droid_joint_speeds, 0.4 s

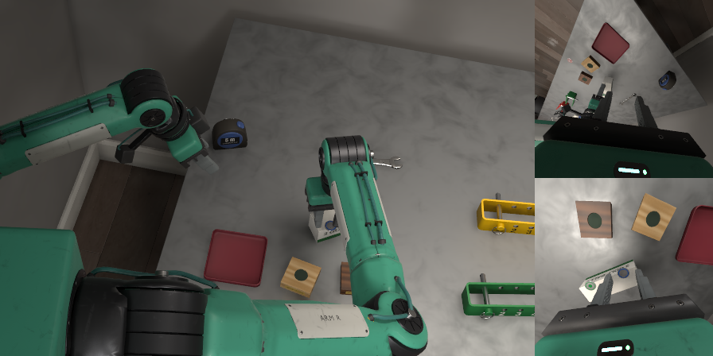R joints 23 50 -31 77 54 -80 -1, 556 -514 72, 0 0 -100, -16 99 0, 42. L joints 55 -11 -68 72 48 -76 5, 560 -274 257, 13 -42 -90, 92 39 -5, 42. Torso joints 833. Camera -338 -342 1525, 56 -3 -83, 2 -100 5

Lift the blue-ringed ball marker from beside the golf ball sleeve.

[0.01, -0.02, -0.01, -0.04, -0.01, 0.02, -0.02, 0.65, 0.00, 0.00, 0.00, 0.00, 0.00, 0.00, 0.00, 0.62, 0.000]
